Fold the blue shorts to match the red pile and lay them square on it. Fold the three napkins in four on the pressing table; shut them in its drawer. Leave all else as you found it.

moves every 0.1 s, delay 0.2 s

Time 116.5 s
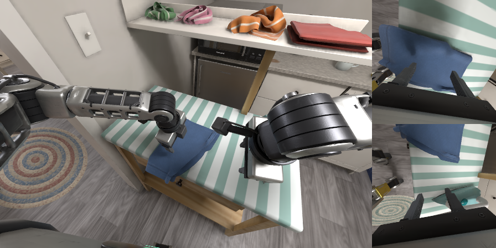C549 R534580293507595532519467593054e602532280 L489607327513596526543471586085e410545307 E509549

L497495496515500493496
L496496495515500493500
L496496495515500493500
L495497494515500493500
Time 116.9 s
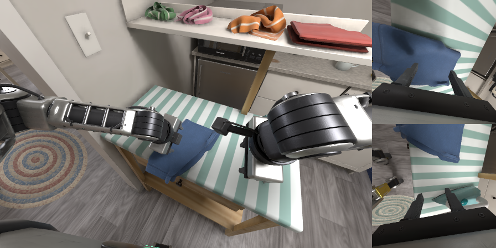C549 R534580293507595532519467593054e602532280 L488604325523585547538448576077e403547302 E509549

L493498492515500493497
L491499488515500493500e484510483
L490499486515500493500
L488499483515500493500
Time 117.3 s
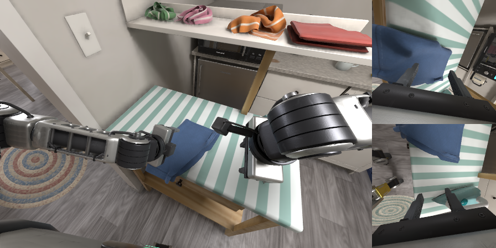C549 R534580293507595532519467593054e602532280 L485603322532570564531428562074e397553296 E509549

L487499481515500493497
L486500479515500492500
L485501476515500493500
L483505471514500494500
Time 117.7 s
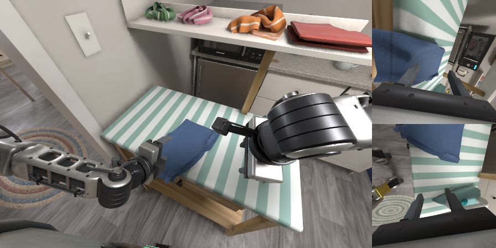C549 R534580293507595532519467593054e602532280 L480603315538550578522413545071e390558286 E509549

L482509466513500494500
L482514465512501494500e497512482
L484519468511501495500
L489524476509500496500
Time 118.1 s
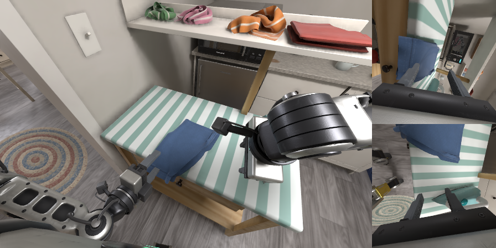C549 R534580293507595532519467593054e602532280 L472605302542529586513404526071e385563274 E509549

L493527484506500497500
L496525491503500498500
L498520496502500499500
L499511499
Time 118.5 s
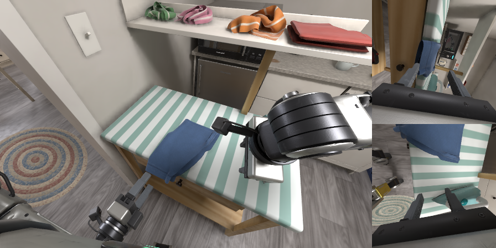C549 R534579293507595532519467593054e602532280 L467615291544514589507401513071e388570270 E509549

hold
hold
L500502501502502500500
L499505501504504498504
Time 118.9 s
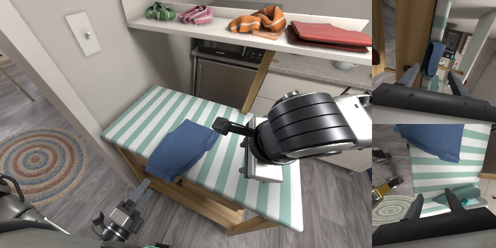C549 R534579293507595532519467593054e602532280 L466621289544512589506401511071e390573269 E509549

L499507501507506497500
L499508502509507496503
L500507503511508495500
L502506503512510495500
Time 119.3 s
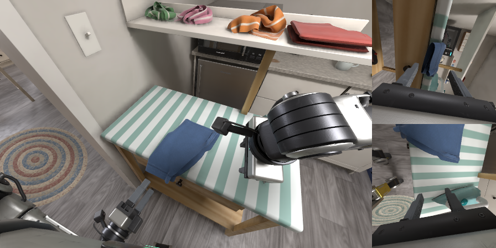C549 R534579293507595532519467593054e602532280 L466623290549505587504400504075e390573269 E509549

L502505505512510496500
L503503506511509495504
L504501507510508495500
L504499510509507496500e507505502
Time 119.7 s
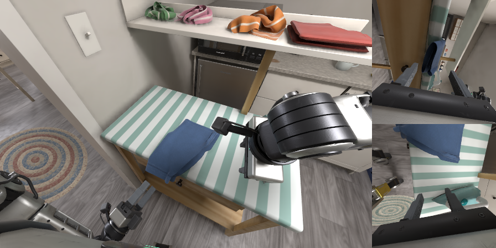C549 R534579293507595532519467593054e602532280 L466625291561487578496401487078e394576271 E509549

L507498515507504497500e505504500
L510499517504501499500
L510499516502500499500
L508498513502500499500
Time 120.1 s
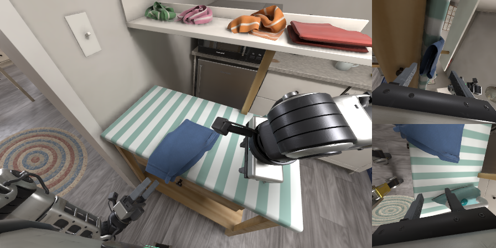C549 R534579293507595532519467593054e602532280 L469625296567472569487404474082e398579272 E509549

L504499507
hold
hold
L500498499
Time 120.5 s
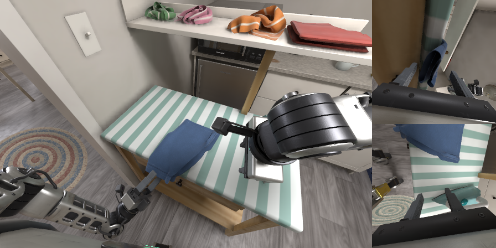C549 R534580293507595532519467593054e602532280 L472625301567469568486405471082e400580274 E509549

L500496499500499500497
L499494499
L499493498500500500496
L499491498499500500500
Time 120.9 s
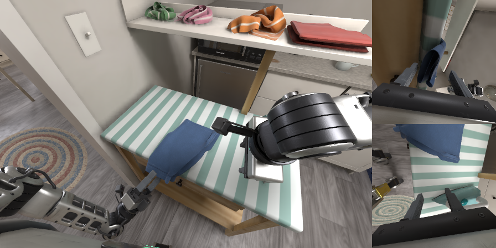C549 R534580293507595532519467593054e602532280 L472624301566469568486405471079e399579274 E509549

L499490498498500501493
L499491499498500501500
L500493499498500501497
L499495499498500501500
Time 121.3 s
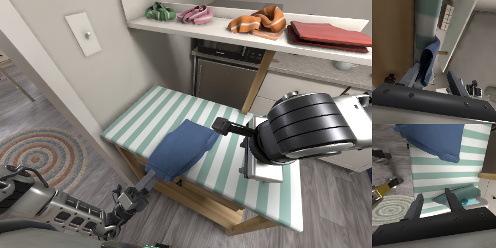C549 R534580293507595532519467593054e602532280 L471620300566471569487405473069e396576274 E509549

L499496499
hold
hold
hold
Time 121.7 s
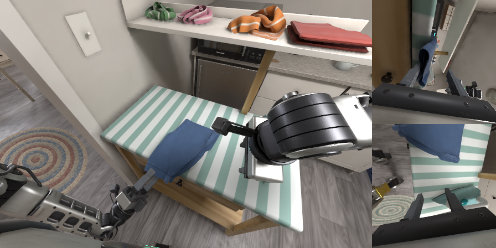C549 R534580293507595532519467593054e602532280 L471618300567474570488404475066e394574274 E509549

L500498499498500501500
L500496498496500501497
L499494497495501502500
L499492497494501503494
L499491498493500504500
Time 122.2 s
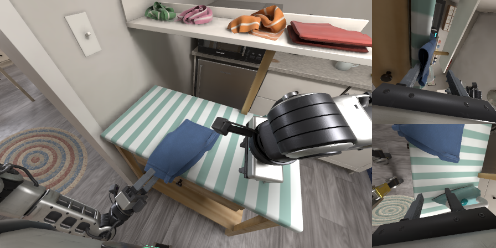C549 R534580293507595532519467593054e602532280 L471617300567476571489403478066e392573274 E509549

L500491500491500504497
L500490502490500505500
L501490503490500505496
L502493504491501504500
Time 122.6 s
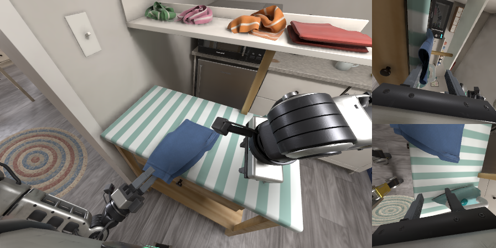C549 R534580293507595532519467593054e602532280 L471613299568488572494401489057e387566273 E509549

L503497505492501504497
L504500507493500503500
L505501509494500503500
L506501511495500503500
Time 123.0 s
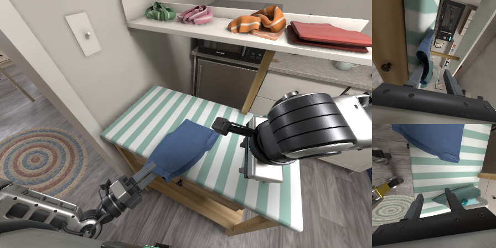C549 R534580293507595532519467593054e602532280 L472610301569504572502400503050e382559272 E509549

L506501511496500502496
L505501508497500501500
L504500506497500501500
hold
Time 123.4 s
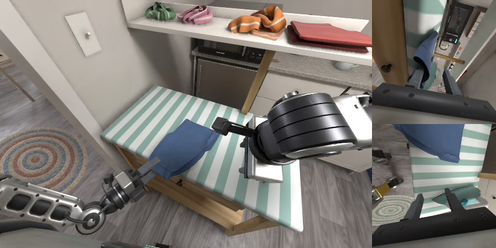C549 R534580293507595532519467593054e602532280 L474610305569512572506401511046e382557274 E509549

hold
hold
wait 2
L500502501500500500494
L500504501500500500481
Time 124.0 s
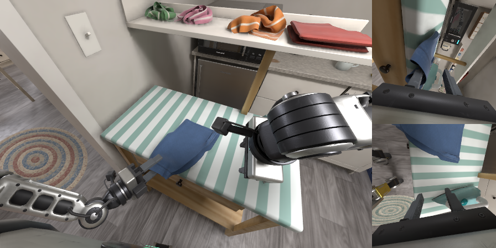C549 R534580293507595532519467593054e602532280 L475610306569515571506401514046e382557274 E509549

L500506501501500500500e504503505
L500507500501500500483
L500508500
L500508499500499500495
